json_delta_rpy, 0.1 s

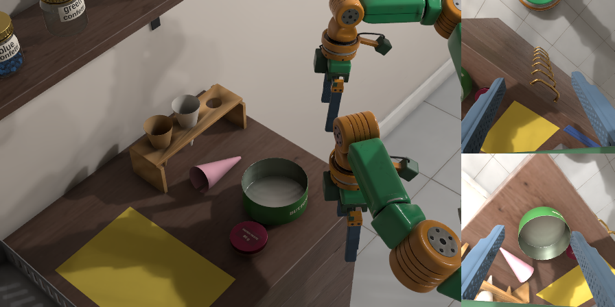R 311 -374 219, 11 9 -99, 4 99 9, 80. L 326 -44 265, 0 0 -100, 0 100 0, 80. Camera 493 702 1256, 1 -69 -73, -100 4 -5

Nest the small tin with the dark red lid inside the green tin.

{"right": {"position": {"x": 7.7, "y": -1.5, "z": -16.4}, "rotation": {"roll": 1.6, "pitch": -1.1, "yaw": 1.0}}}
